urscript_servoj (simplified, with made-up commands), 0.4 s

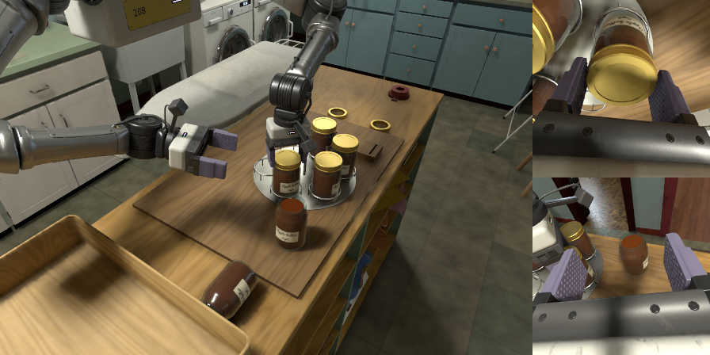R joints 44 63 -92 130 -49 -49 -75, 433 -194 232, 90 42 -15, 42 -91 0, 87. L joints 71 14 -100 90 71 -77 37, 470 -11 134, 0 0 -100, -69 -73 0, 69. Torso joints 601. Base. Camera 837 -653 658, -43 65 -62, 83 56 0
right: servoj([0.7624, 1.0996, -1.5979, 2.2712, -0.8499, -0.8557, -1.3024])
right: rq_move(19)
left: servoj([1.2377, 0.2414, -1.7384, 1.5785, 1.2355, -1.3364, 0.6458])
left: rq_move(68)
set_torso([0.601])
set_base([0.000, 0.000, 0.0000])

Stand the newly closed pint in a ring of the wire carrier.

left: servoj([1.2335, 0.2405, -1.7391, 1.5740, 1.2322, -1.3337, 0.6433])
left: rq_move(41)
